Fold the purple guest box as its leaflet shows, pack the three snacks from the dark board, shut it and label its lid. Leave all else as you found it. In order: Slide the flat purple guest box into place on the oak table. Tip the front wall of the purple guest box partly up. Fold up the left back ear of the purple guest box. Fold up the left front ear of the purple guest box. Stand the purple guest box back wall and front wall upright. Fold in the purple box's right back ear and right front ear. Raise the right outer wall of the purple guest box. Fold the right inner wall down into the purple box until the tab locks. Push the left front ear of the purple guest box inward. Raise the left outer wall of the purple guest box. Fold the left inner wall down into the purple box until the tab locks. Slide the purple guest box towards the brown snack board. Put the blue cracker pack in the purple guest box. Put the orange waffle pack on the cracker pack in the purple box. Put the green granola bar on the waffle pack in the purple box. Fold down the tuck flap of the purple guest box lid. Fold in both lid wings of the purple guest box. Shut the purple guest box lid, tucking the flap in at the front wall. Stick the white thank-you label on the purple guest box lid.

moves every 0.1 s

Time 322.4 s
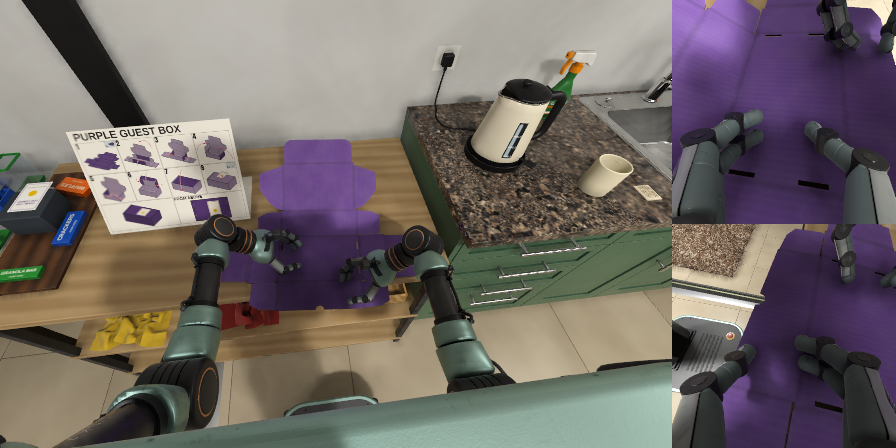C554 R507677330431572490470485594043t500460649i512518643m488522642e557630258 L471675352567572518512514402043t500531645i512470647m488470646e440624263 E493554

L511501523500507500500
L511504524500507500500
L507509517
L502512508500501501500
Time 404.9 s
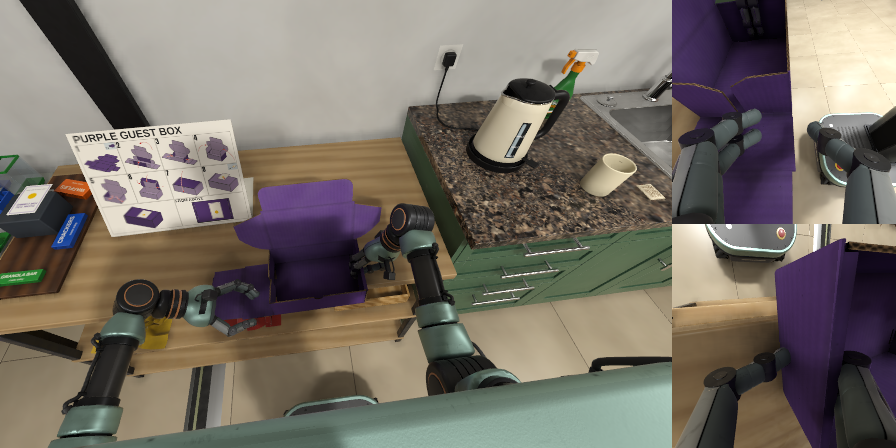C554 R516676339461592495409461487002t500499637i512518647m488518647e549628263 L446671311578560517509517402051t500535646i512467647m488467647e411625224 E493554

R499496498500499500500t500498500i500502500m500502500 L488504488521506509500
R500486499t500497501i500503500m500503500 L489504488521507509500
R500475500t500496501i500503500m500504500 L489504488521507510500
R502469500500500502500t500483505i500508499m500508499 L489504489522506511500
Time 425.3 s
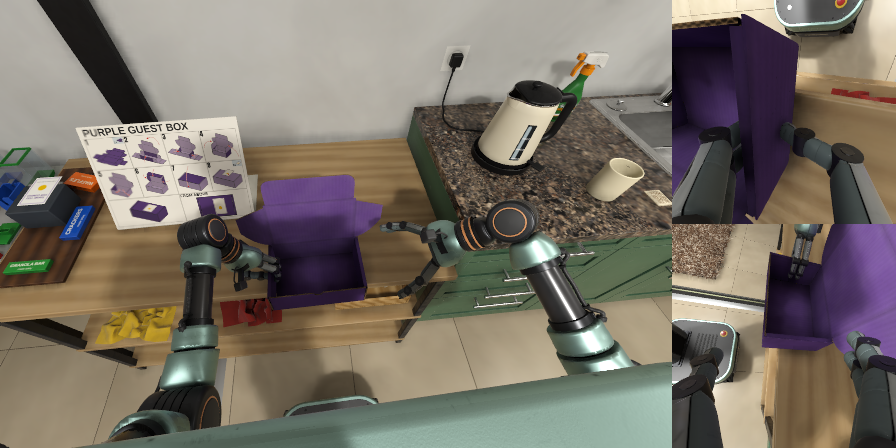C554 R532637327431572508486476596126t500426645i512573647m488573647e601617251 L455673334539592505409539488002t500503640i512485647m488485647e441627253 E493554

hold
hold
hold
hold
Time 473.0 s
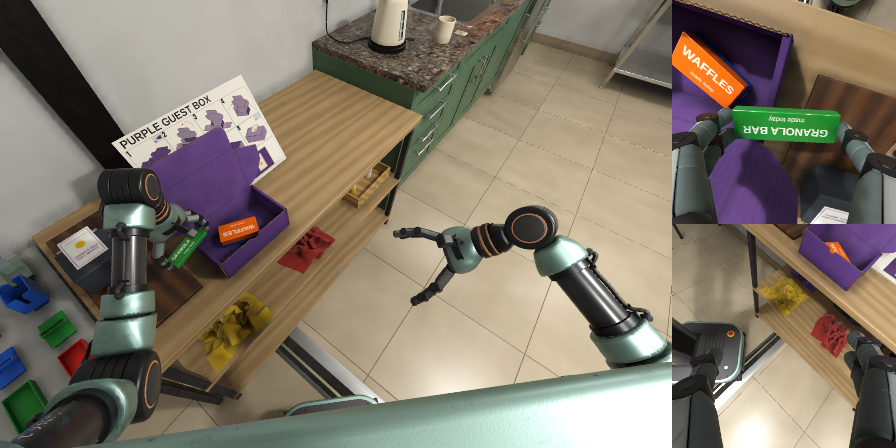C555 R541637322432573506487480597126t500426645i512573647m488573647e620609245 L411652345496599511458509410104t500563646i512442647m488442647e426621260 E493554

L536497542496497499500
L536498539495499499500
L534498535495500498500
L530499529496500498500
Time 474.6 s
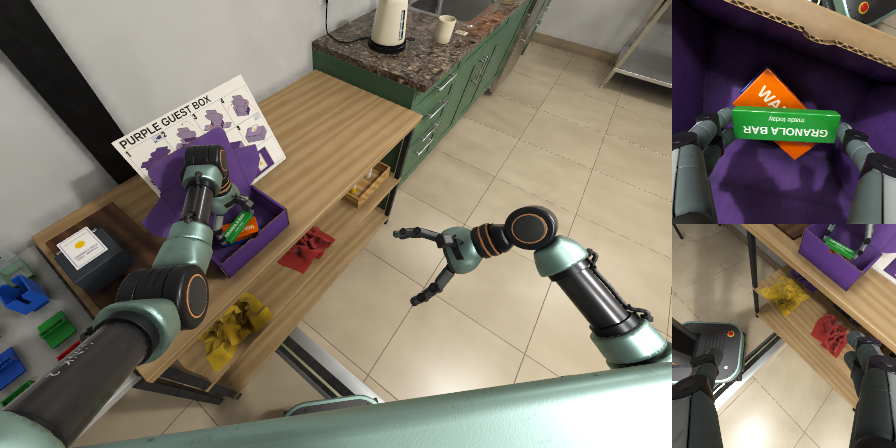C555 R541637322432573506487480597126t500426645i512573647m488573647e621609245 L431667369500600499461499408104t500563646i512442647m488442647e443603287 E493554

L502506496
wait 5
L502500496
hold
hold
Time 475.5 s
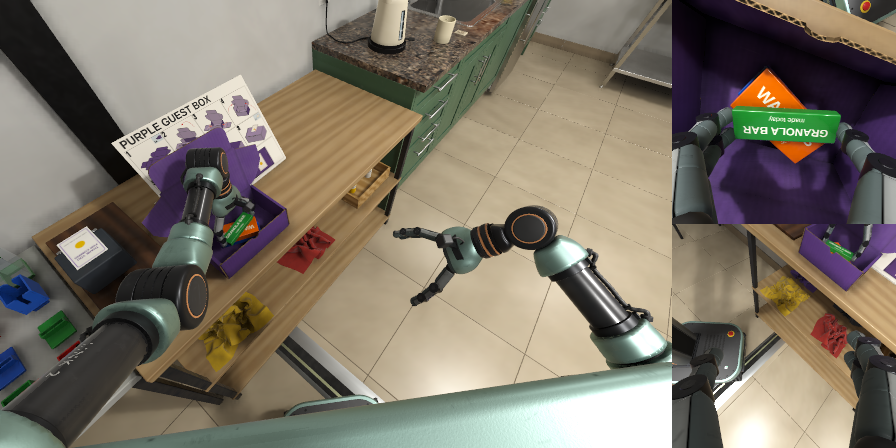C555 R541637322432573506487480597126t500426645i512573647m488573647e620609245 L431669369500600500460500408104t500563646i512442647m488442647e443603287 E493554

Lt500493501i500506501m500506501
Lt500498500i500502500m500502500
Lt500501500i500499500m500499500
Lt500502500i500498500m500498500
Lt500503500i500497500m500497500
Lt500504500i500496500m500496500
Lt500507500i500490500m500490500
hold
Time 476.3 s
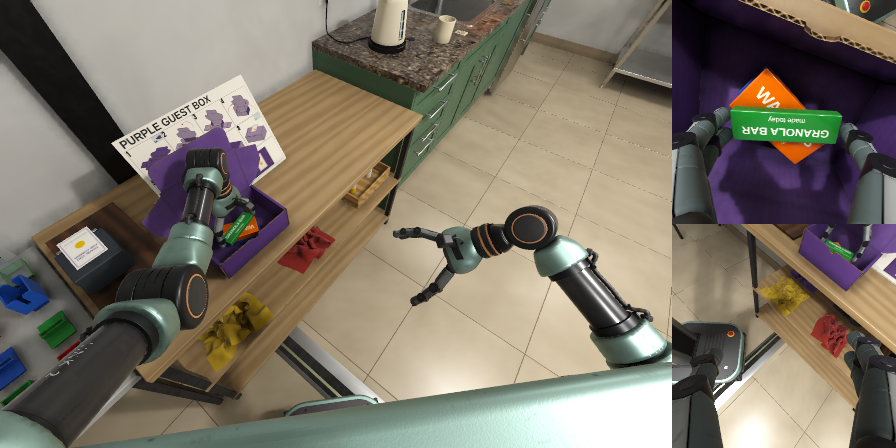C555 R541637322432573506487480597126t500426645i512573647m488573647e620609245 L431669369500600500461500408114t500568645i512437647m488437647e443603287 E493554

Lt500503500
hold
hold
hold
L502498496
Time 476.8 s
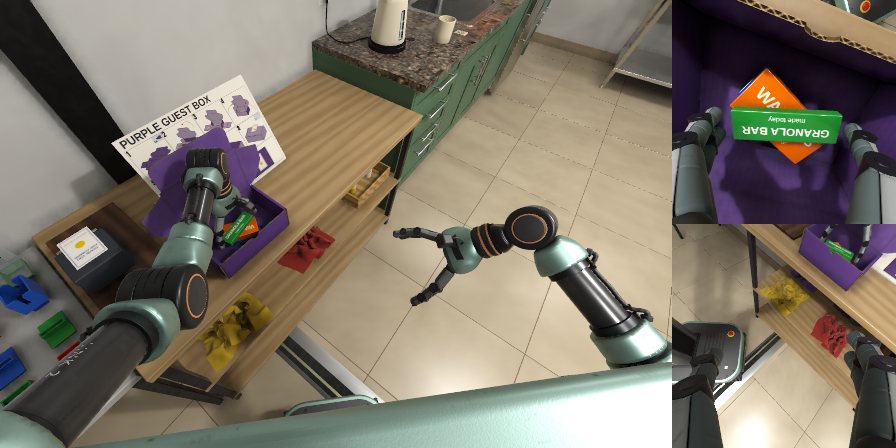C555 R541637322432573506487480597126t500426645i512573647m488573647e620609245 L431669369500600500460500408126t500572645i512429647m488429647e443603287 E493554

L502490496
L502481496
L503468497
L503460497
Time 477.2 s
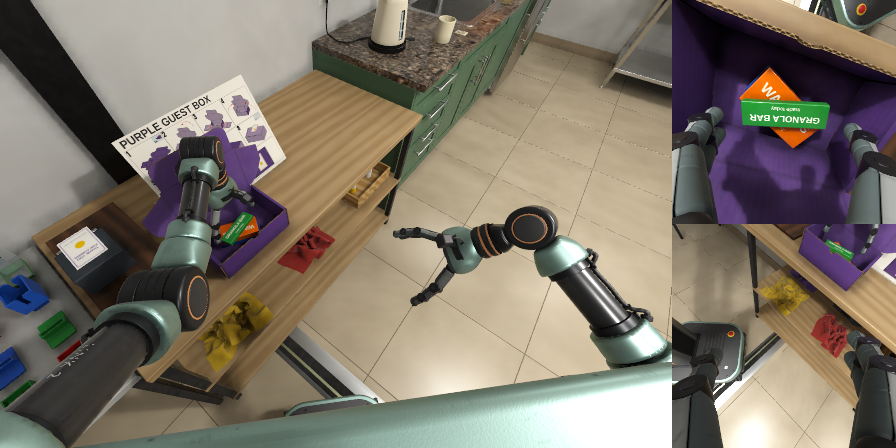C555 R541637322432573506487480597126t500426645i512573647m488573647e621609245 L431661369500600500461500408126t500572645i512429647m488429647e443603287 E493554

L502472498
L502491498
hold
hold
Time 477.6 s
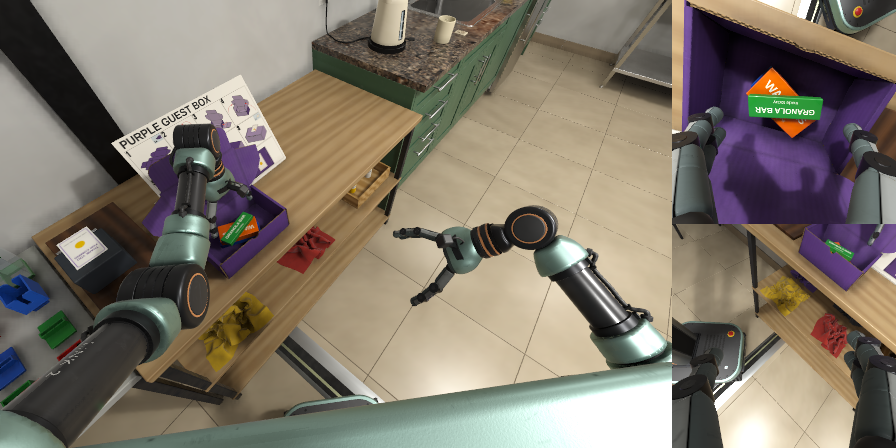C555 R541637322432573506487480597126t500426645i512573647m488573647e620609245 L431654369500600500460500408126t500572645i512429647m488429647e444603288 E493554

R503495505500500502500t500509500i500492500m500492500 L509490496503497494500t500491500i500508500m500508500
R500489514499499503500t500512500i500488500m500488500 L516479494507494487500t500487500i500512500m500512500
R498486519499499504500t500511500i500489500m500489500 L518475492507494484500i500511500m500511500
R497485521499500504500t500508500i500489500m500489500 L517474492506494483500t500492500i500511500m500511500
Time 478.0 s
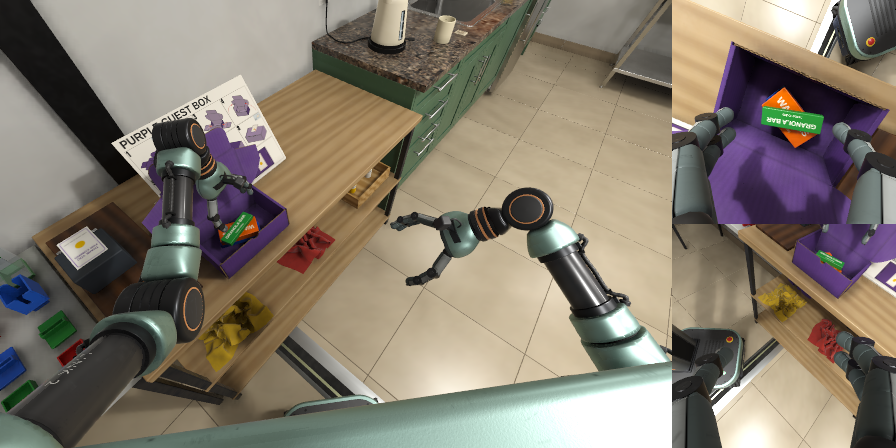C555 R538632329429570504487481597106t500438646i512561647m488561647e615613251 L437645367519598509470515406102t500560646i512441647m488441647e441607284 E493554

R496483524499500505500t500506500i500489500m500489500 L517471491506494481500t500495500i500511500m500511500
R494481527498500506500t500506500i500489500m500489500 L518468489505494480500t500495500i500511500m500511500
R493481527498499505500t500506500i500489500m500489500 L517467489503495480500t500494500i500511500m500511500
R493480528498499505500t500507500i500489500m500489500 L517465488502495479500t500493500i500511500m500511500
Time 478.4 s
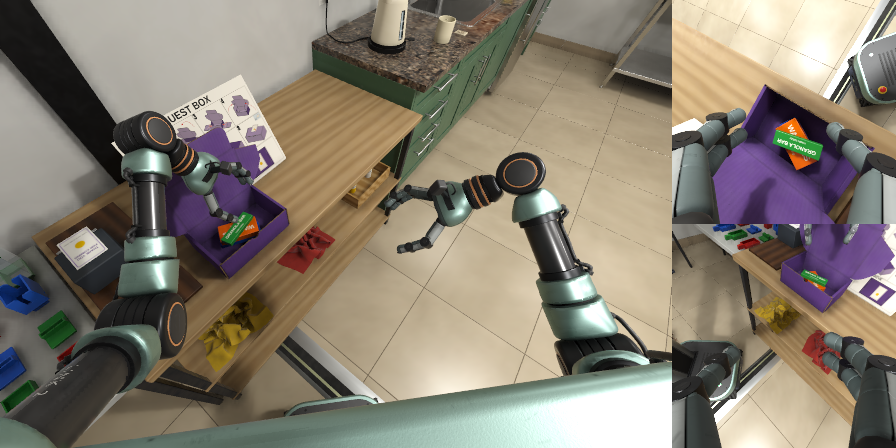C555 R534623342423564501487484598085t500445646i512548647m488548647e604616265 L444630364545587519485528405082t500553646i512454647m488454647e434610279 E493554

R494480528498500505500t500507500i500489500m500489500 L517463487500496478500t500492500i500511500m500511500
R494480528499500505500t500508500i500489500m500489500 L516461487498496478500t500491500i500512500m500511500
R494481527499500505500t500509500i500488500m500488500 L515460488495496479500t500491500i500512500m500512500
R495483525498500505500t500509500i500488500m500488500 L515463490494496481500t500491500i500512500m500512500
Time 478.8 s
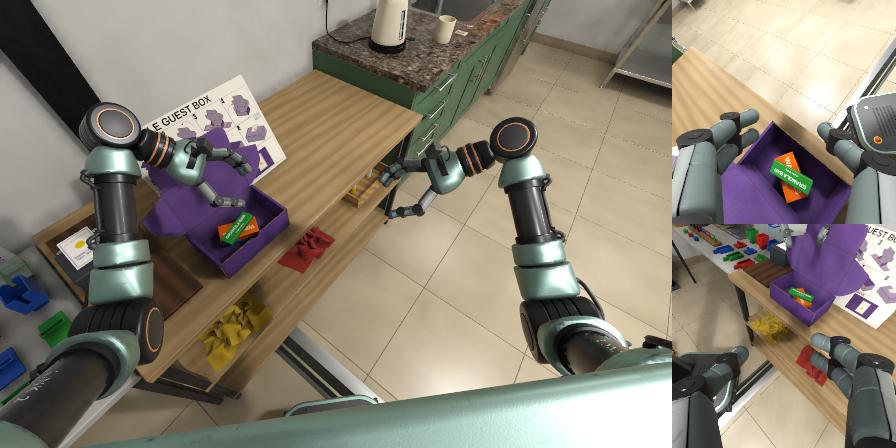C555 R530614353419559498488486598065t500454646i512536647m488536647e595615279 L449615359566572520500527404061t500544646i512466647m488466647e427610276 E493554

R496485522498500505500t500509500i500488500m500488500 L515465491493497483500t500491500i500506500m500507500
R496486520499500504500t500511500i500494500m500494500 L514469492492497484500t500488500i500506500m500506500
R497487518499501504500t500512500i500495500m500495500 L513473494492497486500t500488500
R498489515499501503500t500512500 L511478495493498489500t500498499i500502499m500502499
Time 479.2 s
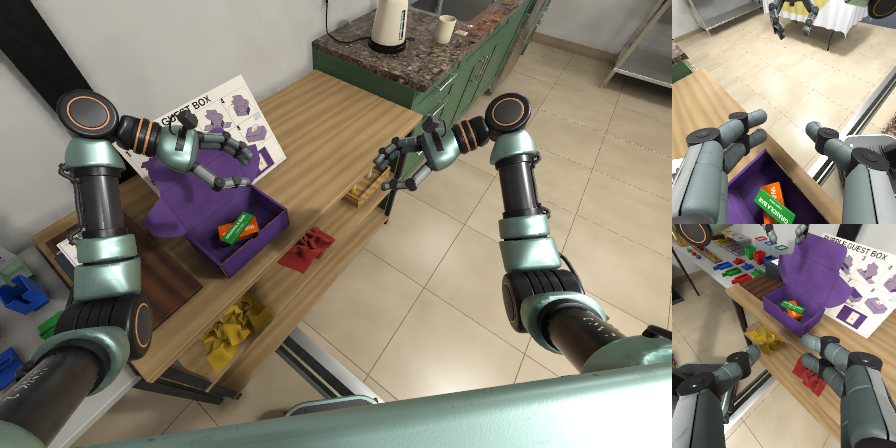C555 R527607363415553496488489599040t500468646i512525647m488525647e588610289 L455599356582555517511514402038t500530646i512475647m488475647e423608277 E493554

R500495509t500504499i500495499m500495499 L508487496496499494500t500493498i500508498m500508498
Rt500511496i500490497m500490497 Lt500496500i500501500m500501500
R503501499t500503500i500500499m500500499 L504501498t500493499i500504499m500504499
Ri500503501m500503501 Lt500486496i500509497m500509497
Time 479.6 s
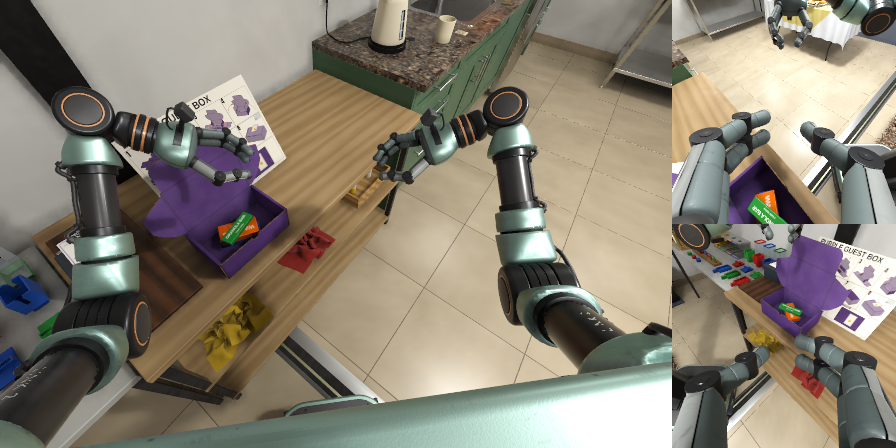C555 R526605364415553496488489599027t500476645i512520645m488520645e587609292 L456597356583552517513512401029t500525645i512479646m488479646e423608277 E493554

Lt500499500i500498500m500498500
hold
R504502499i500501500m500501500 L503501499i500493502
R506503500 L504501499t500503501m500497501
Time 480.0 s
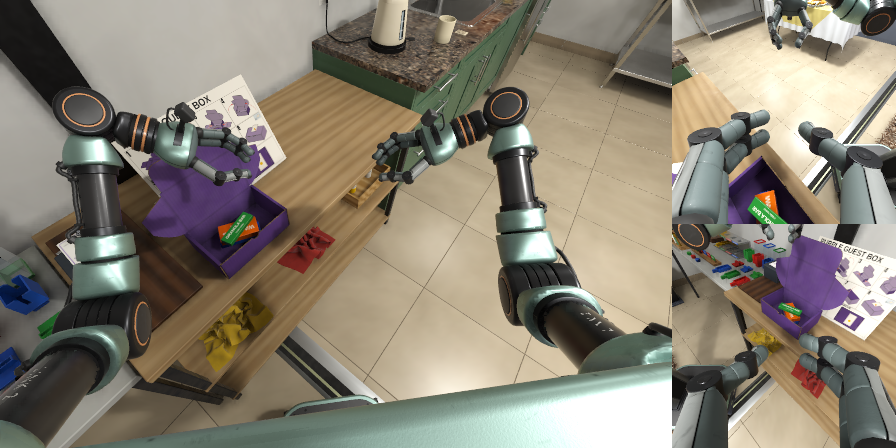C555 R526606364415553496488489599032t500475646i512524647m488524647e587609291 L456597356583552517513512401030t500524645i512477646m488477646e423608277 E493554

R506503500 L505501498
hold
hold
hold
B501499503
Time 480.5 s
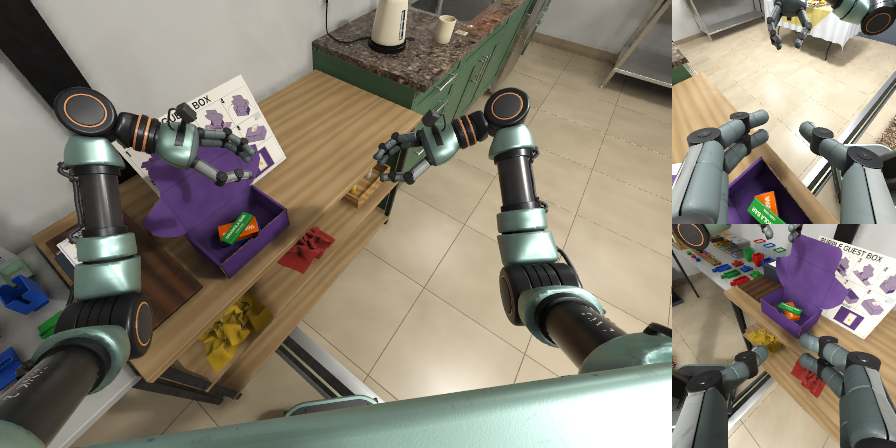C555 R527606365415553496488489599032t500475646i512524647m488524647e587609292 L456597356583552517513512401031t500525645i512476646m488476646e423608277 E493554

B506495510
B512489522
B519483533
B525477543
